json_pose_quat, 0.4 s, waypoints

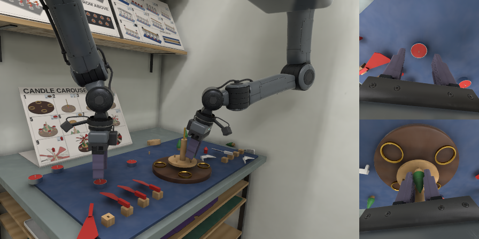R 239 2 933, 26 8 -96, -27 96 0, 22. L 362 282 914, 0 0 -100, 75 -66 0, 55. Base. Camera -207 644 1203, 61 -77 -19, -77 -63 7
{"right": {"position": [0.239, 0.002, 0.933], "rotation": [0.134, -0.136, 0.981, 0.020], "gripper": 0.022}, "left": {"position": [0.362, 0.282, 0.914], "rotation": [0.002, 0.911, 0.413, 0.000], "gripper": 0.055}, "base": [0.000, 0.000, 0.000]}

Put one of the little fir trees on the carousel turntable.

{"right": {"position": [0.239, 0.003, 0.924], "rotation": [0.134, -0.120, 0.984, 0.018], "gripper": 0.000}, "left": {"position": [0.362, 0.283, 0.914]}}
